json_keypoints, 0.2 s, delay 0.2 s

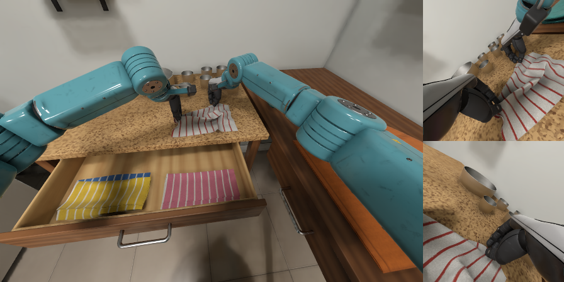R 798 -8 796, 7 12 -99, 90 41 12, 4, tips 14 38 123, 21 57 126, 4 58 125. L 662 115 828, 2 -8 -100, -99 -13 -1, 0, tips 17 -43 122, 20 -57 125, 3 -54 123. Base. Head 0 47. Camera 253 0 1142, 68 0 -73, 0 -100 0
{"right": {"points": [788.9, -23.5, 914.5, 787.0, -13.4, 794.3, 808.8, -3.6, 797.2], "thumb": [14.0, 38.4, 123.3], "index": [21.0, 57.3, 125.9], "middle": [4.4, 57.7, 125.3]}, "left": {"points": [660.0, 124.0, 947.4, 652.5, 113.4, 827.7, 672.4, 115.9, 827.9], "thumb": [17.4, -42.6, 122.0], "index": [20.2, -56.9, 124.9], "middle": [3.2, -53.9, 123.2]}, "base": [0.0, 0.0, 0.000], "head": [0.000, 0.819]}

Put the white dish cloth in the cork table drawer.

{"right": {"points": [789.9, -24.4, 912.4, 787.1, -15.0, 792.1, 810.9, -4.3, 795.2], "thumb": [13.2, 36.1, 125.0], "index": [21.0, 56.9, 125.7], "middle": [4.3, 58.0, 125.4]}, "left": {"points": [668.0, 124.0, 941.4, 660.6, 114.9, 821.6, 680.4, 117.5, 821.9], "thumb": [19.6, -67.3, 109.1], "index": [19.7, -36.1, 115.3], "middle": [4.5, -47.0, 119.8]}, "base": [-0.1, 0.1, 0.000], "head": [0.000, 0.822]}
